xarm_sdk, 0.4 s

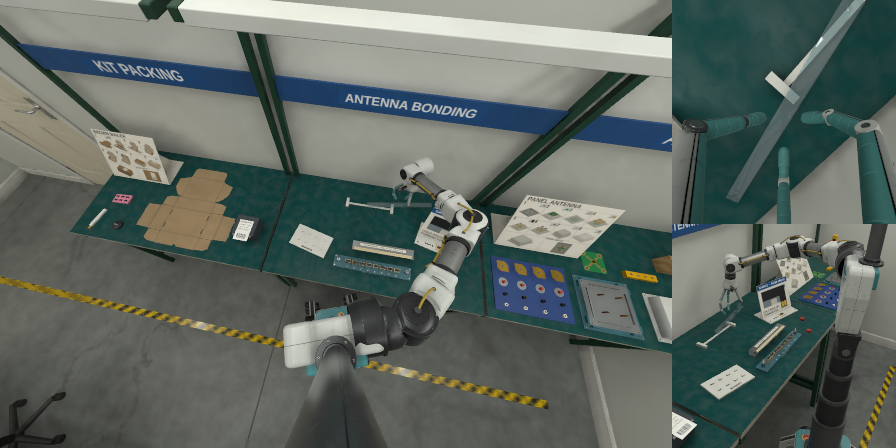R 620 -481 59, 1 6 -100, 99 -13 0, 53, tips 0 -33 199, 28 16 199, -28 16 199. Base. Camera 40 -21 1160, 41 -6 -91, -16 -99 -1
arm.set_servo_cartesian([619.8, -480.7, 58.6, 179.9, -3.6, 82.7])
arm.set_gripper_position(257)
arm.move_thumb(0.0, -33.2, 199.2)
arm.move_index(28.3, 16.2, 199.1)
arm.move_middle(-28.5, 16.2, 199.0)
base.move(0.0, 0.0, 0.0)

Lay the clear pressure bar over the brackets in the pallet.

arm.set_servo_cartesian([621.3, -481.5, 43.8, 179.8, -3.5, 82.2])
arm.set_gripper_position(258)
arm.move_thumb(0.0, -32.7, 198.8)
arm.move_index(27.9, 15.9, 198.9)
arm.move_middle(-28.0, 15.9, 198.8)
base.move(0.1, -0.1, 0.0)
